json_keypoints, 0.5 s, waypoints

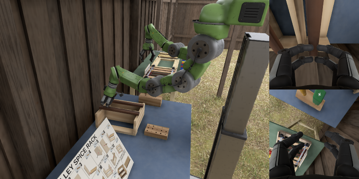R 577 -448 344, 6 -1 -100, 80 59 4, 60, tips 19 -38 146, 18 38 147, -18 38 146, -18 -38 147. L 652 84 150, 28 12 -95, -18 98 7, 6, tips 18 13 128, 18 -9 127, -18 -9 127, -18 9 127. Base. Camera 36 976 790, 37 -82 -43, -90 -43 3
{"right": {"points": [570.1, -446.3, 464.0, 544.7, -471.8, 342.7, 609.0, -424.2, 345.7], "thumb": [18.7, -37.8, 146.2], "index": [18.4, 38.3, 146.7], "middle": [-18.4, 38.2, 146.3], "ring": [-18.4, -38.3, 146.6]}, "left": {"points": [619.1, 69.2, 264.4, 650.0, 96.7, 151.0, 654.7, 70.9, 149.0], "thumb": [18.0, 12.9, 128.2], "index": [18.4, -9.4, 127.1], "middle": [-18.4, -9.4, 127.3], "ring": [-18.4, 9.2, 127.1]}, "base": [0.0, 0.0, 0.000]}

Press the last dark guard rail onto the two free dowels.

{"right": {"points": [570.1, -446.2, 464.0, 544.6, -471.7, 342.7, 608.8, -424.1, 345.6], "thumb": [18.6, -37.8, 146.3], "index": [18.4, 38.2, 146.8], "middle": [-18.4, 37.9, 146.3], "ring": [-18.4, -38.5, 146.7]}, "left": {"points": [658.1, 76.6, 253.2, 701.1, 109.5, 144.8, 707.0, 76.5, 142.3], "thumb": [18.0, 14.9, 130.8], "index": [18.4, -14.9, 130.5], "middle": [-18.4, -14.9, 130.7], "ring": [-18.4, 14.9, 130.7]}, "base": [0.0, -0.1, 0.000]}
